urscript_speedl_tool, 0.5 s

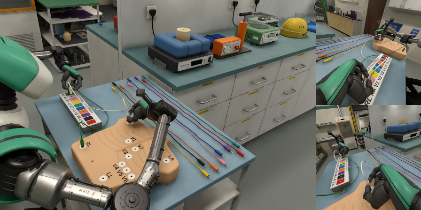R -92 601 845, -71 69 9, 8 -5 100, 1, tips 17 35 107, 19 58 108, 7 45 63, -10 43 56, -22 42 51. L -381 617 1063, -6 66 -75, -100 -1 8, 1, tips 18 -36 107, 18 -58 108, 7 -45 63, -10 -44 55, -22 -42 51. Base. Camera 1523, 3 53 84, 100 -5 0

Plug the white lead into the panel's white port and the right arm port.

speedl(in_tool([-0.007, -0.001, 0.003, 0.00, 0.00, 0.00]), a=5) # right
rq_move(255) # right
set_thumb([0.000, 0.000, 0.000]) # right
set_index([0.000, 0.000, 0.000]) # right
set_middle([0.000, 0.000, 0.000]) # right
set_ring([0.000, 0.000, 0.000]) # right
set_little([0.000, 0.000, 0.000]) # right
speedl(in_tool([-0.009, -0.001, 0.006, 0.00, 0.00, 0.00]), a=5) # left
rq_move(255) # left
set_thumb([0.000, 0.000, 0.000]) # left
set_index([0.000, 0.000, 0.000]) # left
set_middle([0.000, 0.000, 0.000]) # left
set_ring([0.000, 0.000, 0.000]) # left
set_little([0.000, 0.000, 0.000]) # left
set_base([0.000, 0.000, 0.000])
